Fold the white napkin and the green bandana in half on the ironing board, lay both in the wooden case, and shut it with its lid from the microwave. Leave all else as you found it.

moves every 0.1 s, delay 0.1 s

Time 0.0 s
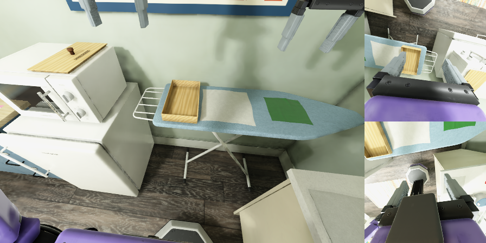C548 R578534343500600500599500490094e579514266 L468519335500600500400500510094e436508271

hold
L500503498500502500500
L501509496500504500492
L502519493500509500500
L504530488500514500494
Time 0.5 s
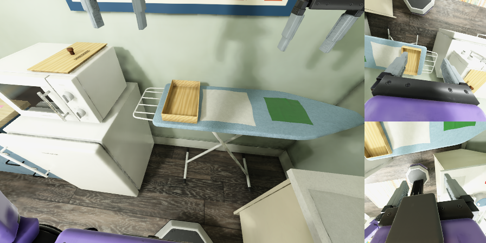C548 R578534343500600500599500490094e578514266 L468521335500600500401500513086e433508271

L505540485500519500500
L507546481500523500493
L508550479500525499500
L509551478500526499494
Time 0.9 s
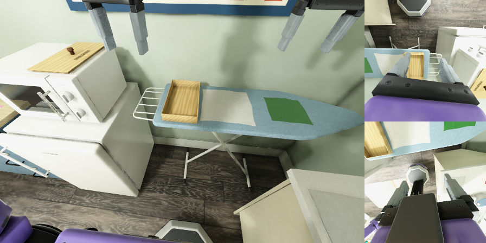C548 R578534343500600500599500490094e579514266 L470534330499600500406499534073e420510270

L509552478500526499500
L509553478500526500494
L508553478500526500500
L508553478500526500493
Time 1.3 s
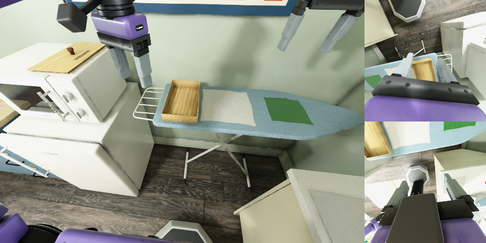C548 R578534343500600500599500490094e579514266 L472550324499600501418499558061e410515271

L508553478499526499500
L508554478499526499494
L508554478499526499500
L508554478500526500495
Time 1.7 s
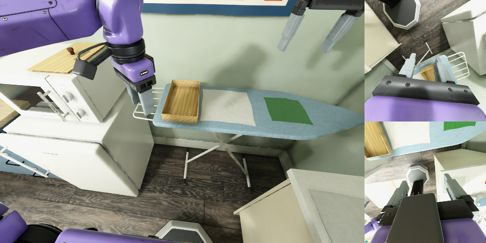C548 R578534343500600500599500490094e579514266 L475566317500600500437500578048e403520273

L508553478500526500500
L508553479500526500494
L508553479500526500500
L508553479500527499495
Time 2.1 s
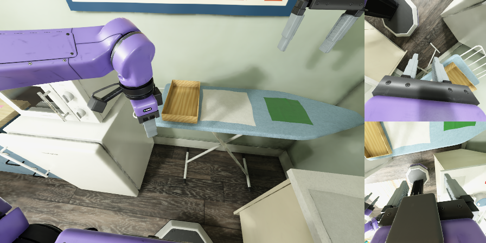C548 R578534343500600500599500490094e578514267 L477582311499600500460499592037e400525277

L507551479499526499500
L507549480499524499500
L506542482500521500500
L505534486500516500500
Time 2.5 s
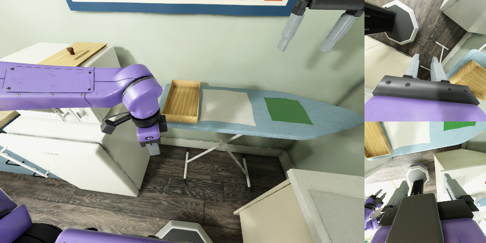C548 R578534343500600500599500490094e579514266 L479597305500600500485500599032e400528281

L504523490500511500500
L502513495500506500497
L501505498500503500497
L500501499
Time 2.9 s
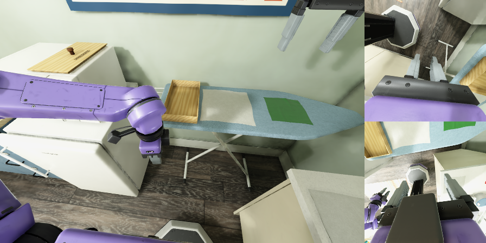C548 R578534343500600500599500490094e578514266 L480603303500600500495500600029e401530283

hold
hold
L500500500
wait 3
R500501500500499500500
R501504501499496499500
R501510502499492498500
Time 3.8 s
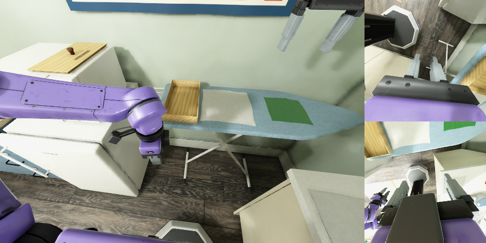C548 R578534343500600500600500491094e579515266 L480603303500600500495500600029e401530283

R501516504498486496500
R501522506498481495500e509503501
R501527507498475493500e511505502
R499532509498469492500e514506502
